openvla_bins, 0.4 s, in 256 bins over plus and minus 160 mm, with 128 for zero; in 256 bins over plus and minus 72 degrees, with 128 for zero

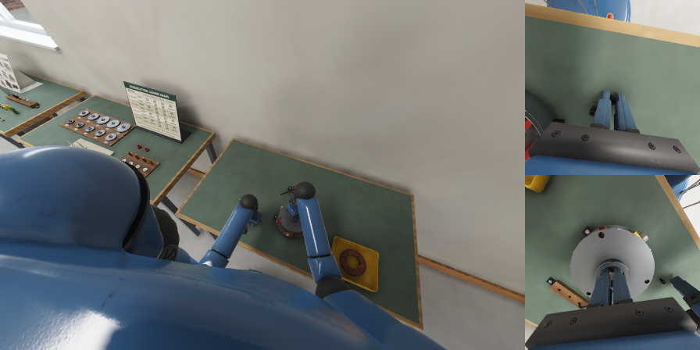R 154 190 823, 0 58 81, -84 44 -32, 10. L -56 244 898, 0 58 82, -90 -35 25, 12. Base. Camera 1759, 0 -57 -82

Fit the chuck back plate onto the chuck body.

127 128 129 128 128 128 60 128 128 128 128 128 128 1 128 128 128
